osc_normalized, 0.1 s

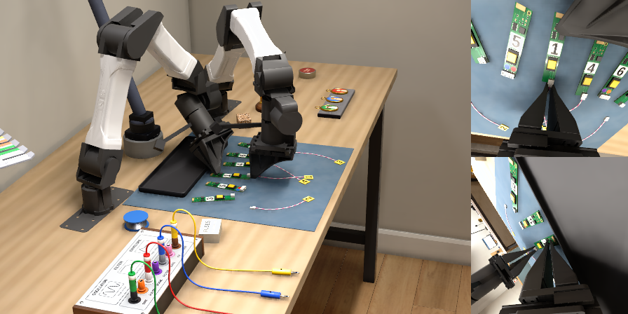R 232 -64 14, 68 -22 -70, -67 22 -71, 3. L 322 -45 12, -4 0 -100, -20 98 1, 7. Camera 985 -1539 823, -39 82 -43, 91 41 -3

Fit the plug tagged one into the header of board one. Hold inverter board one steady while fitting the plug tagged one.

[0.000, 0.000, 0.000, 0.000, 0.000, 0.000, 0.91, -0.001, 0.004, 0.000, 0.006, 0.000, 0.003, 0.42]
